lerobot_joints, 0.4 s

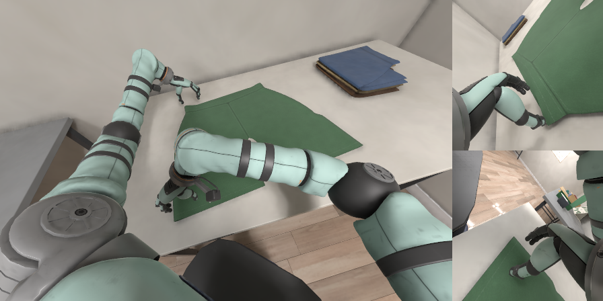R joints 93 -6 -67 87 113 -81 -8, 223 246 48, 0 0 -100, -73 68 0, 61, tips 13 3 104, 18 76 106, 4 76 105. L joints 54 58 5 53 109 -106 -23, 611 491 47, 0 -1 -100, -73 68 -1, 61, tips 13 -3 104, 17 -76 105, 4 -76 105. Torso joints 149. Base. Head 28 42. Camera 196 42 448, 46 35 -82, 45 -88 -12
{"right_j1.pos": 92.9, "right_j2.pos": -6.1, "right_j3.pos": -66.8, "right_j4.pos": 87.4, "right_j5.pos": 113.4, "right_j6.pos": -81.2, "right_j7.pos": -7.9, "right_grip.pos": 75, "right_thumb_x.pos": 12.8, "right_thumb_y.pos": 2.6, "right_thumb_z.pos": 104.4, "right_index_x.pos": 17.7, "right_index_y.pos": 75.6, "right_index_z.pos": 105.5, "right_middle_x.pos": 3.5, "right_middle_y.pos": 76.1, "right_middle_z.pos": 105.2, "left_j1.pos": 54.3, "left_j2.pos": 57.6, "left_j3.pos": 5.0, "left_j4.pos": 53.3, "left_j5.pos": 108.5, "left_j6.pos": -106.3, "left_j7.pos": -22.9, "left_grip.pos": 75, "left_thumb_x.pos": 12.5, "left_thumb_y.pos": -2.8, "left_thumb_z.pos": 104.1, "left_index_x.pos": 17.4, "left_index_y.pos": -76.1, "left_index_z.pos": 105.2, "left_middle_x.pos": 3.6, "left_middle_y.pos": -76.0, "left_middle_z.pos": 105.1, "t1.pos": 149.2, "forward.pos": 0.0, "left.pos": 0.0, "turn_left.pos": 0.0, "pan.pos": 28.0, "tilt.pos": 42.0}

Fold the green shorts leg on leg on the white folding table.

{"right_j1.pos": 92.7, "right_j2.pos": -6.2, "right_j3.pos": -66.9, "right_j4.pos": 87.1, "right_j5.pos": 113.2, "right_j6.pos": -81.1, "right_j7.pos": -8.1, "right_grip.pos": 76, "right_thumb_x.pos": 12.9, "right_thumb_y.pos": 2.2, "right_thumb_z.pos": 104.4, "right_index_x.pos": 17.7, "right_index_y.pos": 75.9, "right_index_z.pos": 105.4, "right_middle_x.pos": 3.5, "right_middle_y.pos": 75.8, "right_middle_z.pos": 105.2, "left_j1.pos": 52.6, "left_j2.pos": 57.7, "left_j3.pos": 5.2, "left_j4.pos": 56.2, "left_j5.pos": 109.0, "left_j6.pos": -106.1, "left_j7.pos": -21.2, "left_grip.pos": 75, "left_thumb_x.pos": 12.2, "left_thumb_y.pos": -2.6, "left_thumb_z.pos": 104.2, "left_index_x.pos": 17.5, "left_index_y.pos": -75.8, "left_index_z.pos": 105.2, "left_middle_x.pos": 3.6, "left_middle_y.pos": -75.8, "left_middle_z.pos": 105.1, "t1.pos": 149.2, "forward.pos": 0.0, "left.pos": 0.2, "turn_left.pos": 0.0, "pan.pos": 27.9, "tilt.pos": 42.1}
